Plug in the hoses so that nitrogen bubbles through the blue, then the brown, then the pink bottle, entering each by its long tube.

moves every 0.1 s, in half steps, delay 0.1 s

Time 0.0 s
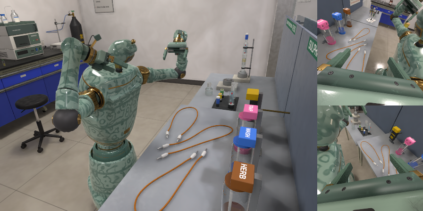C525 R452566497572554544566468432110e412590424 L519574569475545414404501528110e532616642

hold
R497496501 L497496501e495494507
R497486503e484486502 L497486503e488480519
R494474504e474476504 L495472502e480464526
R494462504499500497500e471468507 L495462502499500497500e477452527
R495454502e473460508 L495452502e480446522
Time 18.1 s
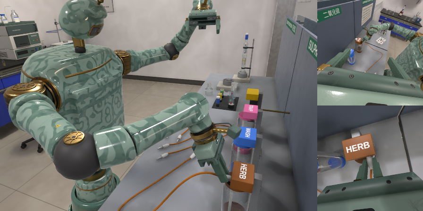C525 R539611366542589482459500409015e456566337 L542529477485545412402501517110e513560551

hold
R492500503
hold
hold
R497500503500500500517
R498496504
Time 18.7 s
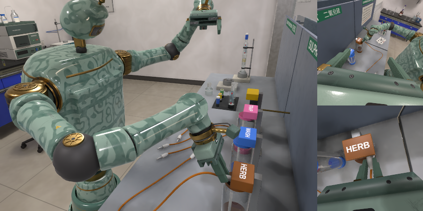C525 R539611366543589482460500409015e455566337 L542529477485545412402500517110e513560551

R491482505
R483466510500496500500
R477458529500486500500
R474458550500478500500
R481474570500472500500
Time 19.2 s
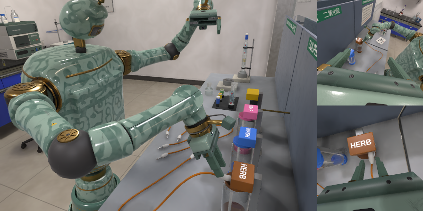C525 R535604371544589484466500406032e454562335 L542529477485545412402500518110e513560551

R488492584500466500500
R492498590500464500500
R489500591502466501500
R490506589502466501500
R490514589500464500500
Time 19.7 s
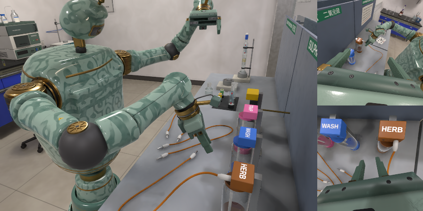C525 R532603395546589499497500400032e460562341 L542529477485545412402500517110e513560551

R489524585500464500500
R488532582503464499500
R489540576503466499500
R491548572500466500500
R490556568500464500500
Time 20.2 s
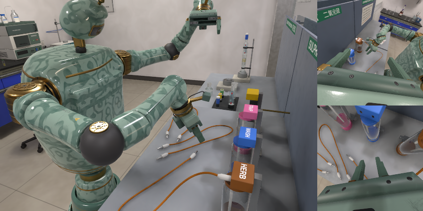C525 R529612417543589514531500405032e466569350 L542529477485545412402500517110e513560551

R490562563500464500500
R491564557501466498500
R490568554501466498500
R491568551502466501500
R490568548502466501500
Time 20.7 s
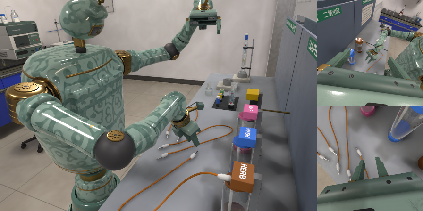C525 R526630434536589527561500421032e469580358 L542529477485545412402500517110e513560551

R490560544501470498500
R492554538501474498500
R494542530500482500500
R495532522500488500500
R497516512500494500500
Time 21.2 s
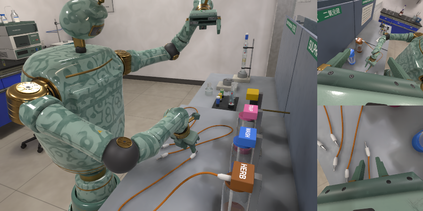C525 R525645445528589535578500438032e470588366 L542529477485545412402500517110e513560551

hold
hold
R507510509500500500503
R513522521
R517532527500498500500
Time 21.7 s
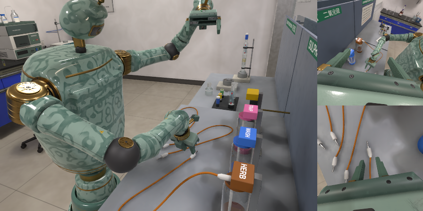C525 R526648447527589536579500439035e470590369 L542529477485545412402500517110e513560551

R517536527
R512536518
R508532512
R505526509
R503518503
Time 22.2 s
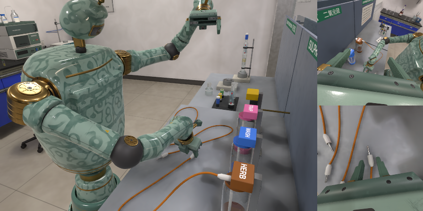C525 R530657452527589536580500440035e471595377 L542529477485545412402500517110e513560551

R499508502
hold
hold
R500500500500500500465
hold
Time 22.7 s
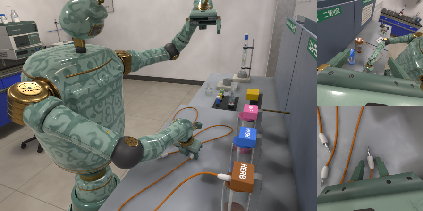C525 R530659453527589536580500440035e470595378 L542529477485545412402500517110e513560551

R500498500
hold
hold
hold
R499478497500504500500
R499456497500508500500
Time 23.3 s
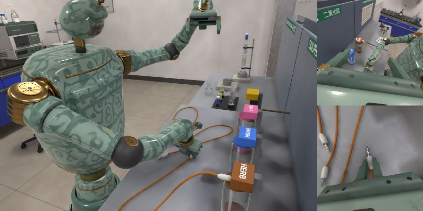C525 R530657453528589536579500439015e471594377 L542529477485545412402500517110e513560551

R500438496500518500500
R501428494500530500500
R501424494500536500500
R501426494500536500500e509468493
R501424492500536500500
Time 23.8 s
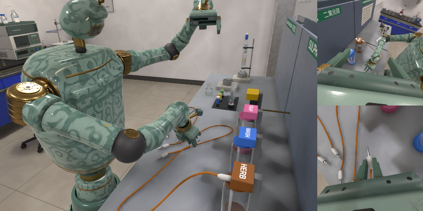C525 R530638451537589528560500420015e474585373 L542529477485545412402500517110e513560551

R500426491500536500500
R500426489499538502500
R501424487499538502500e515432505
R501426483500536500500e513428501
R500428476500536500500
